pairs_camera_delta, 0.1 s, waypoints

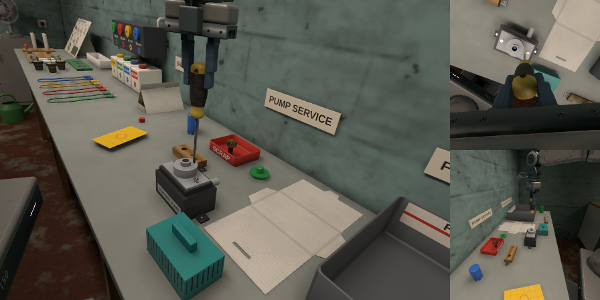R -47 -127 459, -9 88 47, 92 26 -30, 31. Base. Camera 400, 10 -88 -46

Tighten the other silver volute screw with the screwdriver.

position x=+5 y=+25 z=+3 rotation rx=+3.4 ry=-30.2 rz=-15.6 grip=-9 | base forward=+1 left=+0 turn_left=+0.0
